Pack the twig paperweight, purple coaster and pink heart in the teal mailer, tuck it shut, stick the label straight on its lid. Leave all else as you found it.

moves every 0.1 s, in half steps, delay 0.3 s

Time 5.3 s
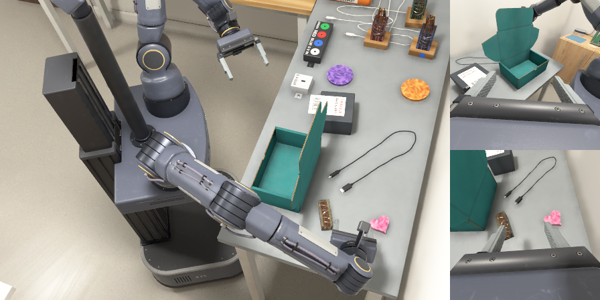C556 R545815385517562577596509472074e471746371 L477782502536532413408500462110e413698557

hold
R498498496499502498500
R497496499
hold
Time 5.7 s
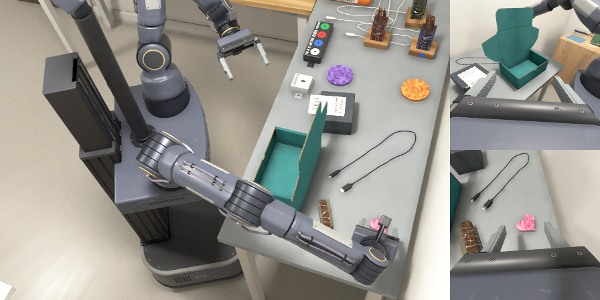C556 R561822386530566569591501460074e477753375 L477782502536532413408500462110e413698557

hold
hold
R496496502
R494496502
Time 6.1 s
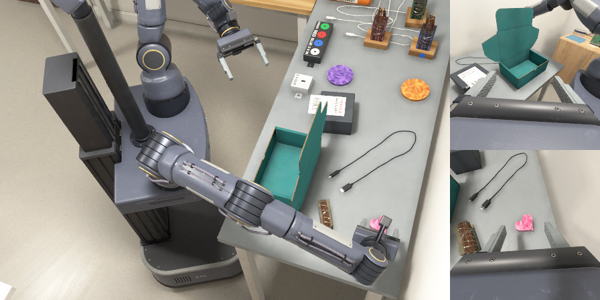C556 R561821386531566569591500459074e477752375 L477782502536532413408500462110e413698557

hold
hold
hold
R503522516500502500500
R510548533500504500500
